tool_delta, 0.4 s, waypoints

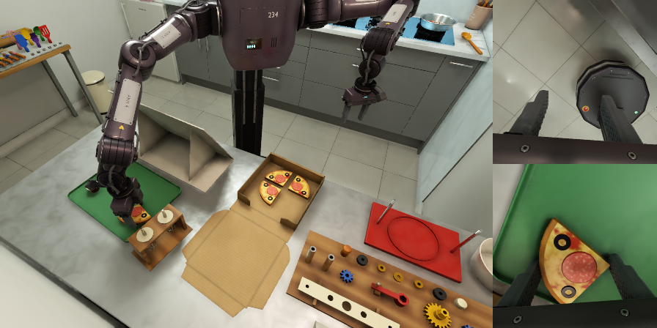R -361 732 458, 0 100 0, -2 0 100, 77. L 410 598 801, 0 100 0, -98 0 -20, 60. Base. Camera 750, 0 73 68, 100 0 0

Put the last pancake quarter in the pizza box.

R500501500500500500494 L500500500 B500500500
